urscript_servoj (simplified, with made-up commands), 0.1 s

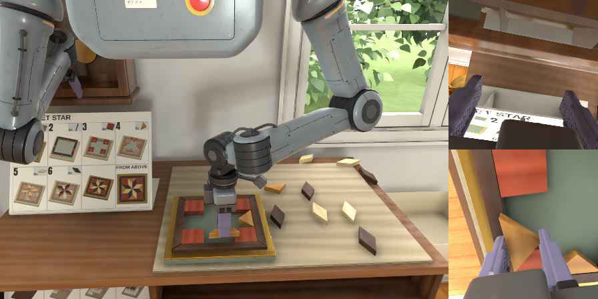R joints 5 34 -116 118 63 -79 -44, -11 -96 74, 0 0 -100, 100 7 0, 37. L joints -18 14 8 144 83 -105 -76, 336 381 324, 56 0 -83, 0 -100 0, 94. Torso joints 566. Base. Camera -678 -65 595, 90 -5 -42, -5 -100 0
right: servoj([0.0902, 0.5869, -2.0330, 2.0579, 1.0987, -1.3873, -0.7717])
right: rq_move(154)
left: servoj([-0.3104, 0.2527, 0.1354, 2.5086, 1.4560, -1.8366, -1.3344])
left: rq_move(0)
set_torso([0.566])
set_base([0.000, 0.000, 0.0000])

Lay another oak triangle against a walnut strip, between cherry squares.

right: servoj([0.0796, 0.5499, -2.0228, 2.0285, 1.1226, -1.3973, -0.7402])
right: rq_move(176)
left: servoj([-0.3112, 0.2514, 0.1356, 2.5090, 1.4569, -1.8370, -1.3360])
set_base([0.000, 0.000, 0.0001])
